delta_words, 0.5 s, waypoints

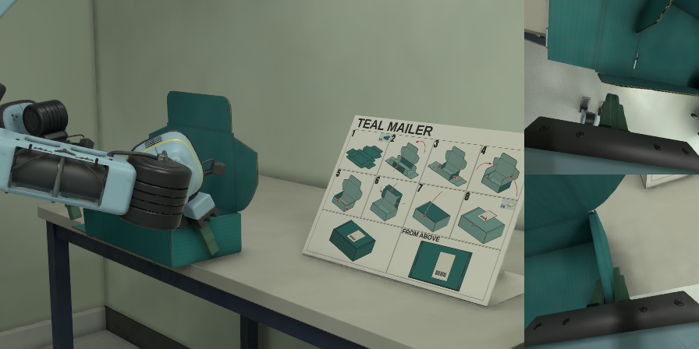R -105 430 1548, 36 89 29, 64 -1 -77, 9. L -396 397 1695, 27 96 -11, 60 -26 -76, 0. Base. Camera 1235, 0 18 98, 100 1 0

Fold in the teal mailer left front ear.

R right 1 down 2 tipright 1 close 8 L right 67 down 16 away 33 tipaway 3 tipleft 10 B500500500
